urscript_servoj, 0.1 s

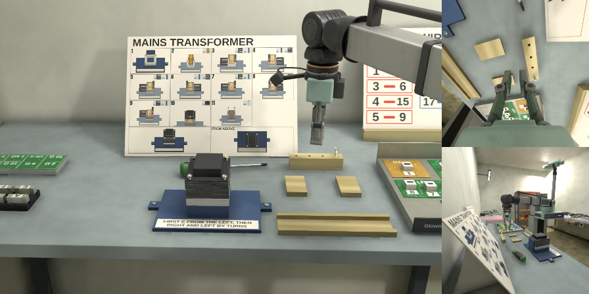R joints 61 92 155 155 0 -92 -49, 420 -675 98, 0 0 -100, -21 -98 -1, 16. Torso joints 608. Base. Camera 566 285 505, 6 -91 -41, -100 -6 -2
servoj([1.0712, 1.6071, 0.155, 0.155, 0.0059, -1.6087, -0.8559])
rq_move(213)
set_torso([0.608])
set_base([0.000, 0.000, 0.0000])

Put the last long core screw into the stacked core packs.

servoj([1.1341, 1.5800, 0.163, 0.163, -0.0010, -1.5775, -1.2121])
